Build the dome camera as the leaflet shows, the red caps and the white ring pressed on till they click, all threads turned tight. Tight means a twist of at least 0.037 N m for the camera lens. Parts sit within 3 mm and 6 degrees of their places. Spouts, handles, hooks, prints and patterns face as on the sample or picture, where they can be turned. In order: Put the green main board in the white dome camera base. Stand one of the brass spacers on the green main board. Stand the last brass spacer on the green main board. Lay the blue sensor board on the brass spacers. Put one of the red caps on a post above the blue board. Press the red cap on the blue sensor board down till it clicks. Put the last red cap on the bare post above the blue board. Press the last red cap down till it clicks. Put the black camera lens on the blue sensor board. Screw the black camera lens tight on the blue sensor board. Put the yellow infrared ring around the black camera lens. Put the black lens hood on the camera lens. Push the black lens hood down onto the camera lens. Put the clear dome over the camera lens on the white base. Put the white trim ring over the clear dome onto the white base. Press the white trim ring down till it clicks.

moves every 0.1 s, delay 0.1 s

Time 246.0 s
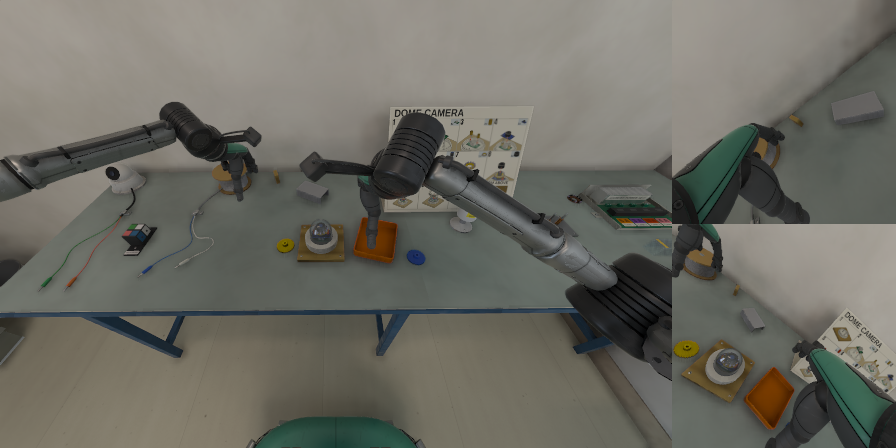C547 R515579327500600500500500600096t515464606i521630607m504631608r487631605l469625584e589564276 L440591369500600500500500400096t515512623i524394624m506394625r490460566l479461560e395535272 E500532

hold
hold
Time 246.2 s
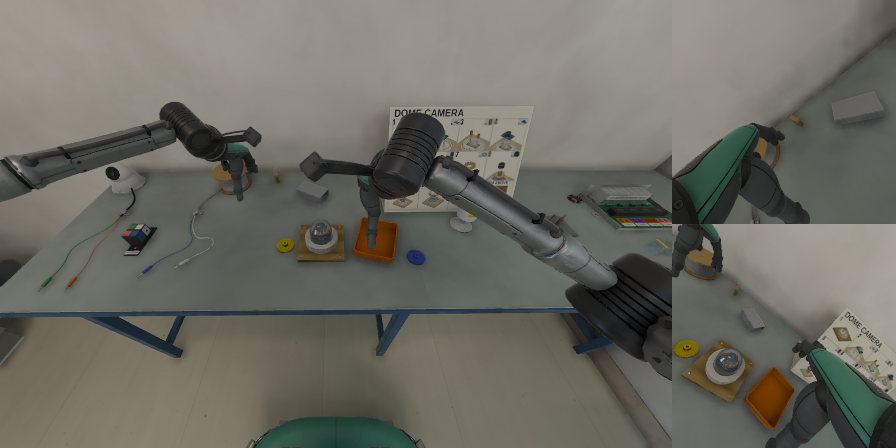C547 R515579327500600500500500600096t515464606i521630607m504631608r487631605l469625584e589564276 L440591369500600500500500400096t515512623i524394624m506394625r490460566l479461560e395535272 E500532

hold
hold
hold
hold
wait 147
done
